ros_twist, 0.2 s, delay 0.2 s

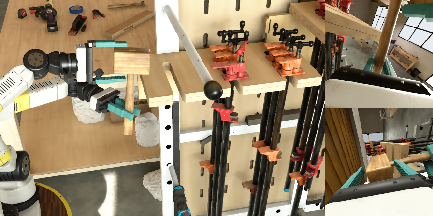R 544 -2 1594, 99 6 -13, -12 -14 -98, 105. L 564 -30 1407, 72 -68 -14, -65 -73 19, 28. Camera 451 -1191 2256, 15 80 -58, 98 -19 -2

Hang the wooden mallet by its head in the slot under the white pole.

right_twist: {linear: {x: -0.141, y: -0.009, z: 0.021}, angular: {x: 0.00, y: 0.00, z: 0.00}}
right_gripper: {position: 0.105}
left_twist: {linear: {x: 0.000, y: 0.000, z: 0.000}, angular: {x: 0.00, y: 0.00, z: 0.00}}
left_gripper: {position: 0.018}
